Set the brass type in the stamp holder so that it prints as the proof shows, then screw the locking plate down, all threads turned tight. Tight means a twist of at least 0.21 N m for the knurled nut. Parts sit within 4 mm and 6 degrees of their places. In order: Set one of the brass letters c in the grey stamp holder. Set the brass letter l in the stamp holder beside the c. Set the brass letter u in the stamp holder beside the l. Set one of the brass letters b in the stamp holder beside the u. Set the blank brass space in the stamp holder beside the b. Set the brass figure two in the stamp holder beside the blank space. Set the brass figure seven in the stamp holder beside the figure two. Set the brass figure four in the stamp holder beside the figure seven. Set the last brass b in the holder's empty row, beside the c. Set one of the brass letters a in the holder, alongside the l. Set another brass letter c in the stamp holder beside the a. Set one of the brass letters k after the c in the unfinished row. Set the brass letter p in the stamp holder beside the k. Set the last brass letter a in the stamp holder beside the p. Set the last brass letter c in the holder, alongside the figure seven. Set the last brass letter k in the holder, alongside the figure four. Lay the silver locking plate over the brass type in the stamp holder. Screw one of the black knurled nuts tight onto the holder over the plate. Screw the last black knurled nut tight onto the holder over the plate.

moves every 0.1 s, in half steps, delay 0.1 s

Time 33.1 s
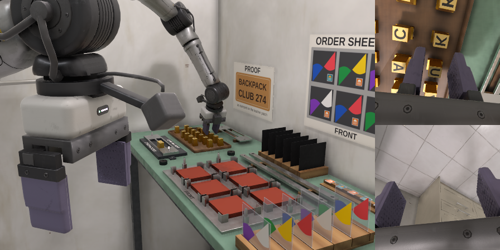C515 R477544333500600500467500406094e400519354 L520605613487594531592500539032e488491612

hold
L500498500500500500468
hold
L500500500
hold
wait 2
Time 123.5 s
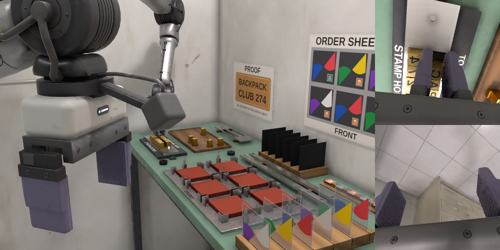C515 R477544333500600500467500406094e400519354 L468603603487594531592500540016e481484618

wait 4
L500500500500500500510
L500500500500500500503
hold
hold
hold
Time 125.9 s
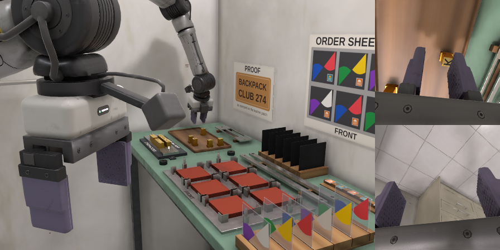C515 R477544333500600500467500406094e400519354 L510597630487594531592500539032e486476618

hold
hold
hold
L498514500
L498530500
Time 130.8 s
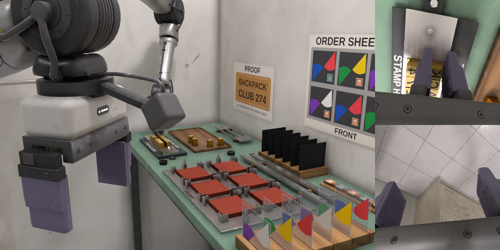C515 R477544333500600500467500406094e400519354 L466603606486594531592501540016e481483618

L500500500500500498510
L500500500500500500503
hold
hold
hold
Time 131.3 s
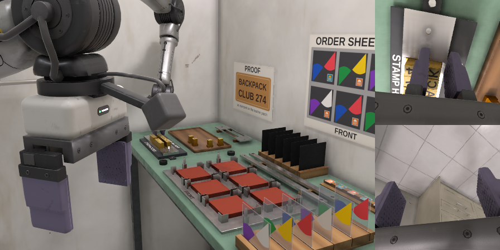C515 R477544333500600500467500406094e400519354 L467603606486594531592500540022e481483618

hold
hold
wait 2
L500476500
L504456502
L533460510494500496500
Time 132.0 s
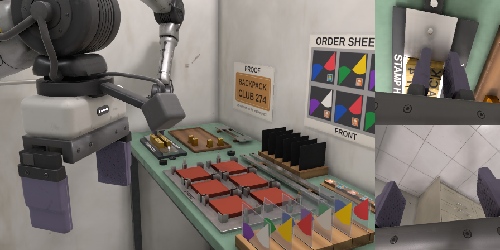C515 R477544333500600500467500406094e400519354 L466602606486594531592501540019e481481619

L567480517488500493540
L593492523484502493540
L602496525484502495540
L604498527484502495540
L604500525484502493540
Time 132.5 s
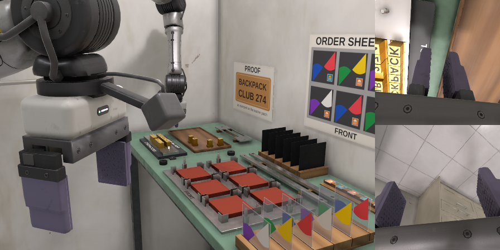C515 R477544333500600500467500406094e400519354 L484596611491597522592500539019e482472620

L604502527484502493540
L602502527484502493539
L602502525484502493500
L602504525484504493500
L604506525486502495500
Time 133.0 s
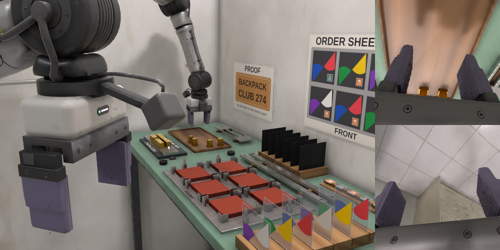C515 R477544333500600500467500406094e400519354 L511596618497600508593500538064e485473619

L602506525490502495500
L600508525
L592512527
L577518521500500500500
L555520516
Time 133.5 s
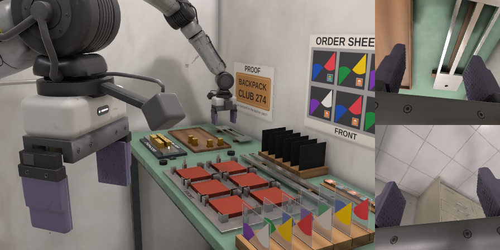C515 R477544333500600500467500406094e400519354 L538598625500600500593500536076e491486612

L528514508
L508506503
hold
hold
L500522502
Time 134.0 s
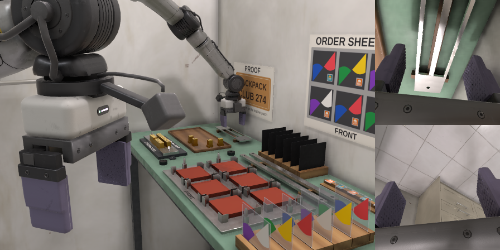C515 R477544333500600500467500406094e400519354 L546601627500600500593500536076e495494607

L500542504
L498544500
L498530500
L500516502
L500510500
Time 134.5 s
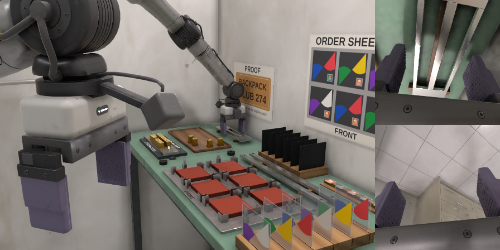C515 R477544333500600500467500406094e400519354 L545609628500600500593500536076e496503600

hold
L500502500
L500500502500500500460
L500500500500500500460
L500500500500500500460
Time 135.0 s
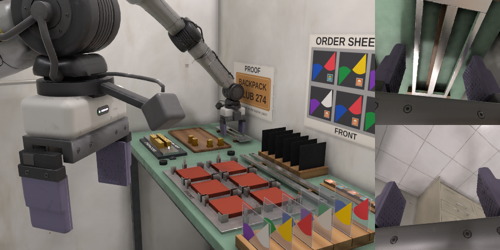C515 R477544333500600500467500406094e400519354 L545610628500600500593500536076e496505599

L500500500500500500460
L500500500500500500460
L500500498500500500490
L500500498500500500490
L500500500500500500490
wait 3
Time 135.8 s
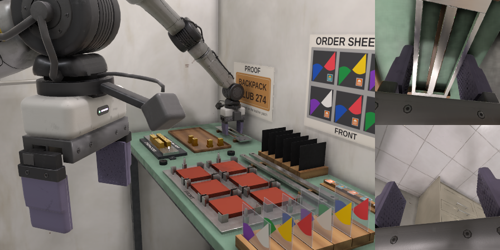C515 R477544333500600500467500406094e400519354 L545610628500600500593500536058e496505599

hold
L502482500e503472518
L498462498e497444540
L478446492e484418559
L451446479
L422458462
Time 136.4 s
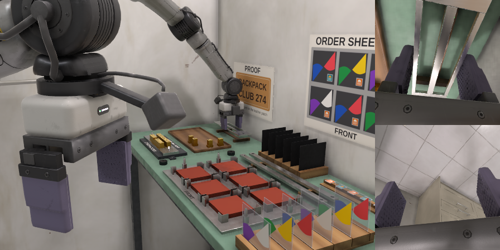C515 R477544333500600500467500406094e400519353 L544604627500600501593500536058e495495606

L405472451
L396480447498498500500
L394486444
L396492445498498502500
L396496445498498502500
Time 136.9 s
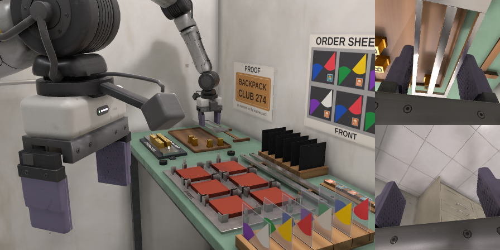C515 R477544333500600500467500406094e400519354 L517597613501600500593499537058e487476618

L398498447
L399500449500498500500
L399502447500496500500
L398504447
L399508449
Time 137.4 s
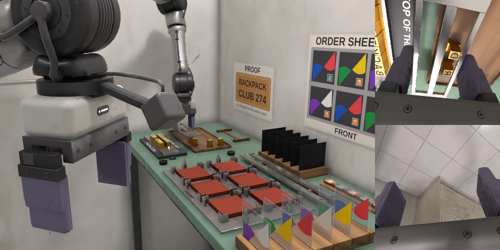C515 R477544333500600500467500406094e400519354 L490597599500600500592500539058e483472620

L407514451
L427518461498498500500
L448518474
L473512488500500500500
hold
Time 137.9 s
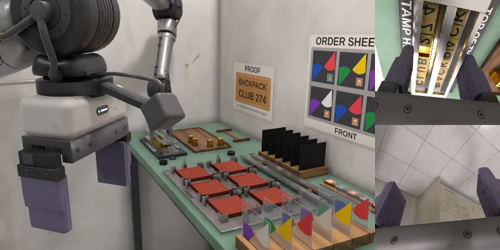C515 R477544333500600500467500406094e400519354 L470601589500600499592500540058e479479620

hold
hold
hold
hold
L502500500
L502504502
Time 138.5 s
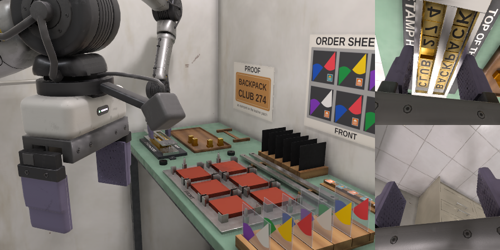C515 R477544333500600500467500406094e400519354 L470602588500600499592500540058e479480620

L500508500
L500508500
L500510500
L500512500
L500514500
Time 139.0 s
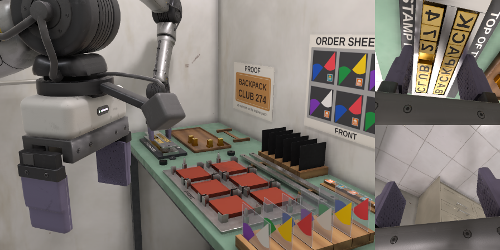C515 R477544333500600500467500406094e400519354 L470604589500600499592500540058e479482619

L500514500
L500512502
L500508500
L500502500502500500500
hold
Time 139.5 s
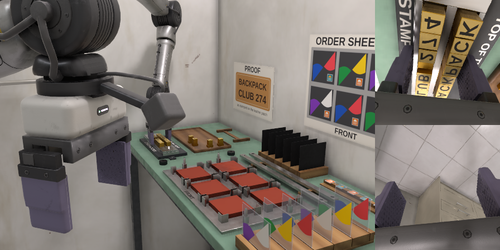C515 R477544333500600500467500406094e400519354 L470608589500600500592500540058e478485618

hold
hold
L500502502500500500510
L500502502500500500507
hold
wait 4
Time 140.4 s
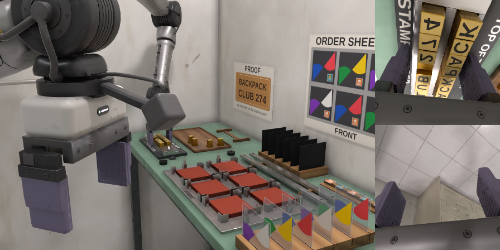C515 R477544333500600500467500406094e400519354 L470608589500600500592500540065e478486618

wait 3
L500476500
L502452494500500500481
L506452470
L510468439
L512484411
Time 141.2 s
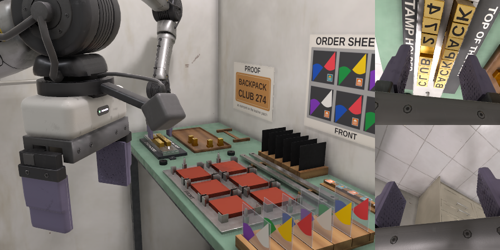C515 R477544334500600500467500406094e400518354 L471601587500600500592500540065e479480619

L515492401e515540483
L515500397
L515506397
L513512399
L515520405
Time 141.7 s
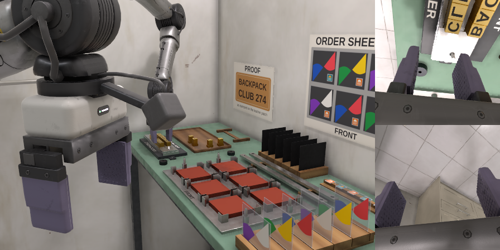C515 R477544333500600500467500406094e400519353 L474599561500600500592500540046e482491615

L511528427
L507530452
L504520478
hold
hold
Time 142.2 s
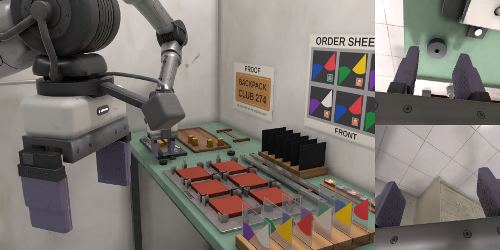C515 R477544333500600500467500406094e400519353 L477605544500600500592500540046e484506606

hold
L500520500
L500538500
L498538500
L500528500
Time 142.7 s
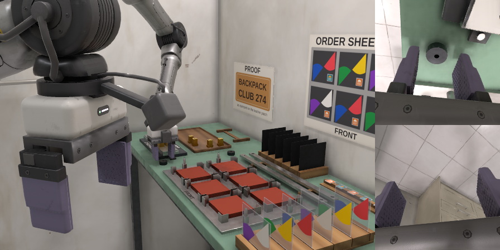C515 R477544333500600500467500406094e400519353 L477609544500600500592500540046e483508605

L500516502
L500508500
hold
hold
L500500500500500500460
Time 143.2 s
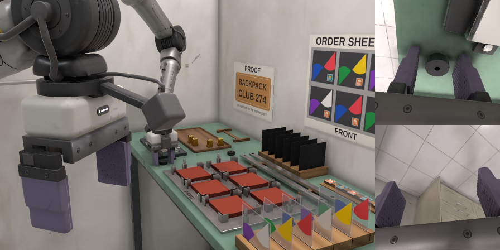C515 R477544333500600500467500406094e400519353 L477613544500600500592500540046e483510603

L500500500500500500460
L500500500500500500460
L500500500500500500460
hold
hold
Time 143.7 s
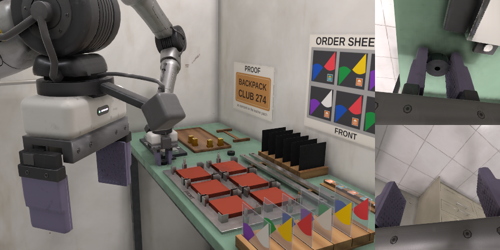C515 R477544333500600500467500406094e400519353 L477613544500600500592500540026e483510603

hold
hold
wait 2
L500478500
L500458500500492500500
L502454504500456500500e499472520
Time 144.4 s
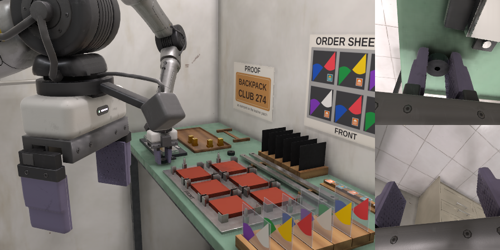C515 R477544333500600500467500406094e400519353 L477612544500600500592500540025e483509604

L501460508500418500500
L503462518500400500500
L504464528500396500500
L507468539500394500500
L509476545500394500500
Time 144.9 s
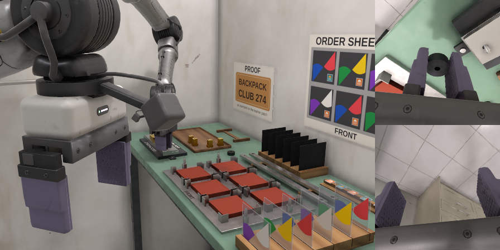C515 R477544333500600500467500406094e400519353 L478600549500600500536500593025e479502611

L511484547500394500500
L509490547500394500500
L509496541500394500500e493470516
L505502536500396500500e493478512
L506506526500396500500e487488509
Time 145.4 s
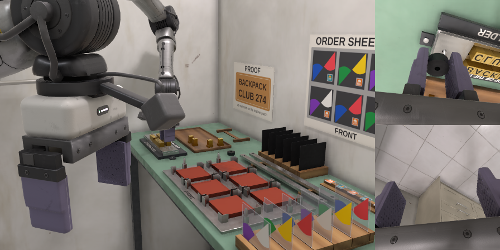C515 R477544333500600500467500406094e400519353 L480596560500600500451500587025e475492617

L503508520500402500500e484498505
L501506510500438498500e490500503
L500502504500476498500
L502500500500496500500
hold
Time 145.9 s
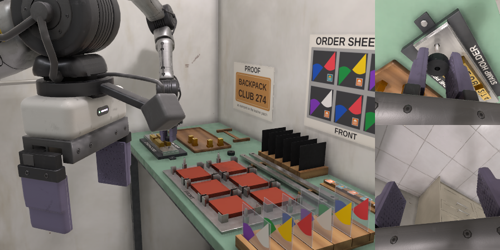C515 R477544333500600500467500406094e400519354 L481598564500600500408500539025e473491618

hold
L498512498
L500526498
L500528498
L500520500
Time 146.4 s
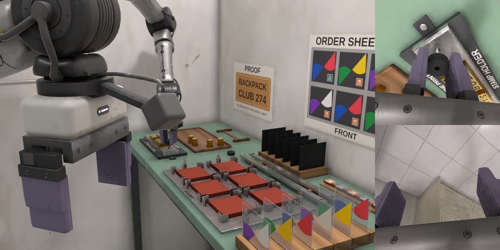C515 R477544333500600500467500406094e400519353 L481601564500600500408500539025e472493617

L500514502
L500512500
L500510500
L500510500
hold
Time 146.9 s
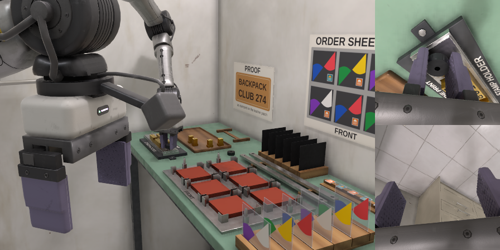C515 R477544333500600500467500406094e400519353 L481605564500600500408500539025e471496616

hold
L500500500500542500500
L500500500500586500500
L500500500500606500500
L500500500500608500500
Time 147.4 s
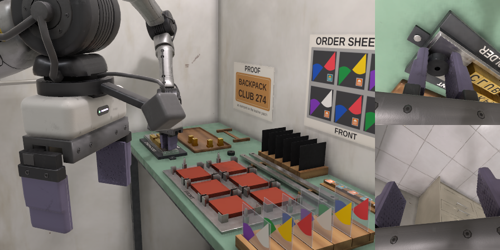C515 R477544333500600500467500406094e400519353 L481605564500600500430500572025e473496616

L500500500500608500500
L500500500500608500500
L500500500500608500500
L500500500500606500500e527494492
L500500500500606500500
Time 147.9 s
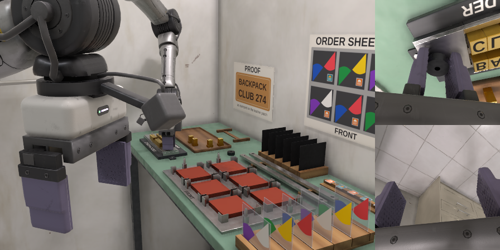C515 R477544333500600500467500406094e400519353 L481605564500600500522500598025e478495615

L500500500500608500500
L500500500500608500500
L500500500500606500500
L500500500500606500500
L500500500500608500500
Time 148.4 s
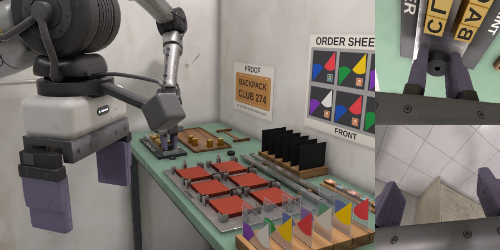C515 R477544333500600500467500406094e400519354 L481605564500600500589500545025e483494613

L500500500500608500500
L500500500500608500500
L500500500500608500500e523498490
L500500500500608500500
L500500500500608500500
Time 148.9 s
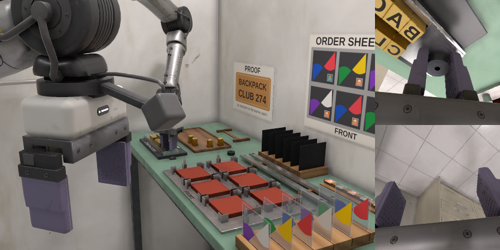C515 R477544333500600500467500406094e400519354 L481606564500600500581500442025e488493611

L500500500500606500500
L498500500500606500500
L498500500500608500500
L498500500500608500500e527496486
L498500500500608500500
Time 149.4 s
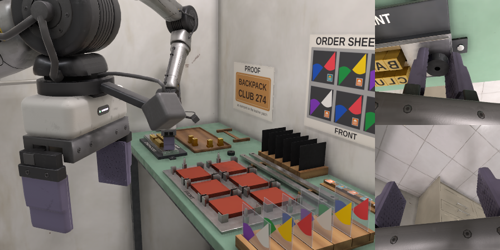C515 R477544333500600500467500406094e400519354 L481606564500600500497500400025e494492609

L498500500500608500500
L498500500500608500500e513498493
L498500500500608500500e500500500
L500500500500600500500e496500504
L500500500500562500500
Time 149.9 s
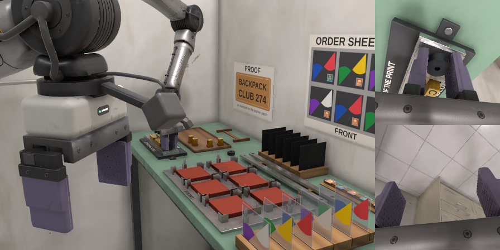C515 R477544333500600500467500406094e400519354 L481606564500600500415500447025e498491606

L500500500500524500500
hold
hold
L500500500500494500510
L500498500500482500509
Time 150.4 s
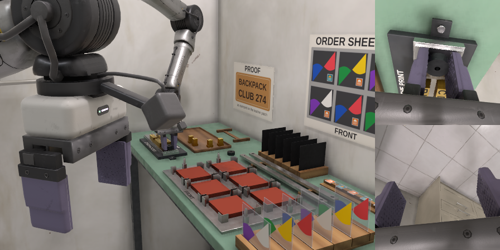C515 R477544333500600500467500406094e400519353 L481606564500600500407500464025e498491606

L500498500500448500500
L500498500500414500500
L500498500500396500500
L500500500498394500500
L500500500498394500500
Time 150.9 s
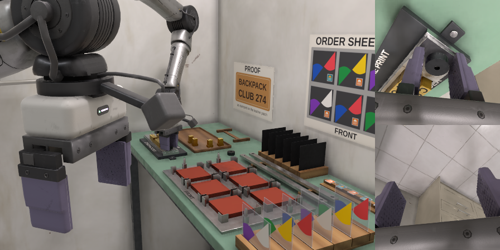C515 R477544333500600500467500406094e400519353 L481605564500600500448500415034e494492608

L500500502500396500500
L500500500500396500500
L500500500500396500500
L500500500500394500500
L500500500500394500500
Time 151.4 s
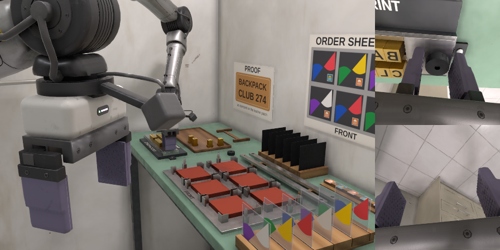C515 R477544333500600500467500406094e400519353 L481605564500600500540500408034e488493611

L500500500500394500500
L500500500500394500500
L500500500500394500500
L500500500500394500500
L500500500500394500500
